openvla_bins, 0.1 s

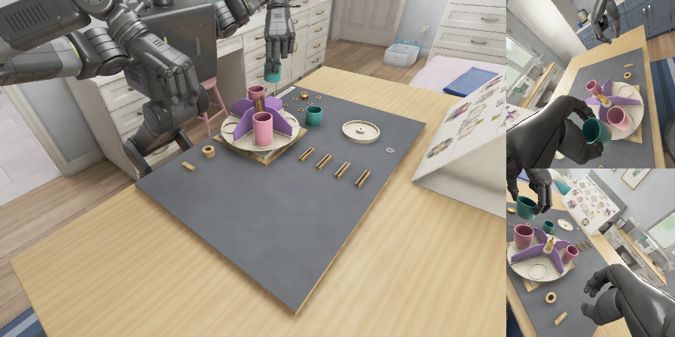R -153 -145 580, 5 75 66, 96 14 -24, 15, tips 15 32 124, 24 62 125, 7 62 126, -10 41 66, -21 39 59. L 55 -285 753, 5 75 66, 4 -66 75, 40, tips 16 -17 124, 23 -73 126, 6 -72 125, -10 -40 59, -21 -39 54. Base. Camera 1341, -5 -75 -66

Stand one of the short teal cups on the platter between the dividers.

128 128 128 128 128 128 42 128 128 128 128 128 128 128 128 128 128 128 128 128 128 128 112 136 116 128 131 131 68 128 128 128 128 128 128 128 128 128 128 128 128 128 128 128 128 128 128
